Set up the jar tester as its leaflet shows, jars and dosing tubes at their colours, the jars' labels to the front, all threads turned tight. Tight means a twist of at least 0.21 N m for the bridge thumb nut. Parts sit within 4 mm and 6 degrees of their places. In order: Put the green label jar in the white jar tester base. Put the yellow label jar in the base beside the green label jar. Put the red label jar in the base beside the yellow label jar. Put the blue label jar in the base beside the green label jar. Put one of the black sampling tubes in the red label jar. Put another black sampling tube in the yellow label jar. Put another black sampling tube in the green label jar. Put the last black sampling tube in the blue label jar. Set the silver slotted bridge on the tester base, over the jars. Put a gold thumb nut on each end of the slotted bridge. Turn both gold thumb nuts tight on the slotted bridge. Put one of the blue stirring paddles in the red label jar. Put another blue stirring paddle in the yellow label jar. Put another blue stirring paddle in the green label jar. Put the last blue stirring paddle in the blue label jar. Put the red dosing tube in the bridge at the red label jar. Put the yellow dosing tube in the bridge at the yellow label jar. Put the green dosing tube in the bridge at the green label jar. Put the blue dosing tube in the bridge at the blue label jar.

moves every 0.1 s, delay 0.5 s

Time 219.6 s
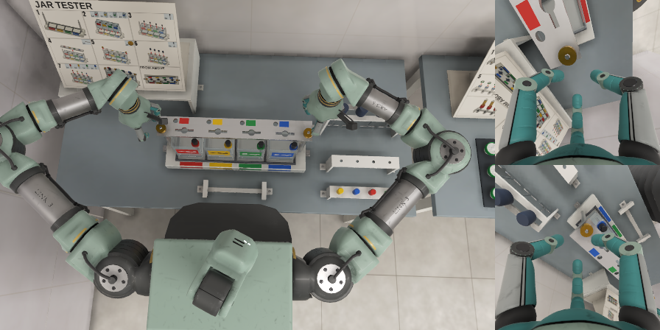C576 R553744347500600500406500466049t500467646i529516646m472516646e608690303 L423754345500600500522500402047t500531647i527484647m473484646e368680303

R522519516501469500500 L480491477500444500500
R511509507 L480490476500443500500
R503501501501495500500 L481490475500442500500
L481490474499442500500
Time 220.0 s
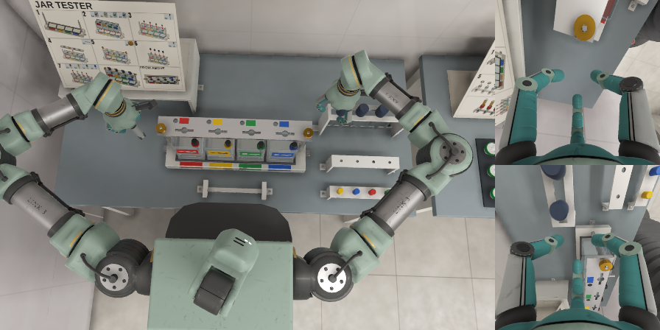C576 R571757360499600499461499408049t500467646i529516646m472516646e610693302 L413754341500600500581500441047t500531647i527484647m473484647e360684293

L481490475499442500500
L481490475499442500500e489506475
L482490476500442501500e490504475
L482490475500443501500
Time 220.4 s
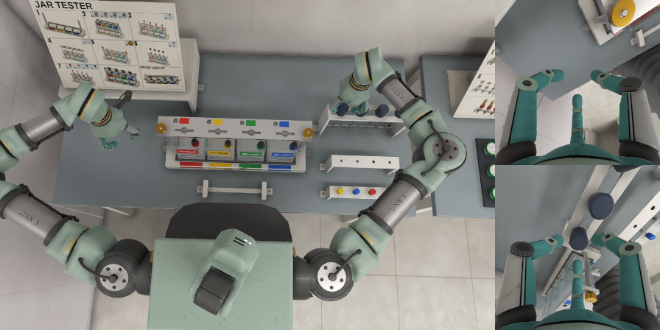C576 R579764366499600499495499400049t500467646i529516646m472516646e609695303 L407751335501600500600499499047t500531647i527484647m473484647e355686286

L483491477499447500500
R500499498 L485492479499454500500
L490495486500469500500
L496497493500485500500
